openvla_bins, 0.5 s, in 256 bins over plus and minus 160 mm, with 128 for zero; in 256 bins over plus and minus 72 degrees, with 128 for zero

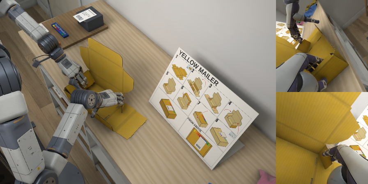R -136 61 1216, -5 52 85, 75 -54 37, 96, tips 12 -28 115, 21 105 125, -6 118 121, -13 106 122, -28 102 103. L -298 -43 1345, 18 57 80, -72 -48 50, 38, tips 15 -45 121, 30 -102 125, 4 -95 125, -13 -93 122, -18 -32 69. Base. Camera 1907, 0 -64 -77

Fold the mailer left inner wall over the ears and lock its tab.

129 131 131 133 132 124 255 128 128 128 128 128 128 125 128 127 128 128 128 128 128 128 128 128 128 128 128 128 47 128 128 128 127 131 129 128 132 129 128 128 128 128 128 128 128 128 128
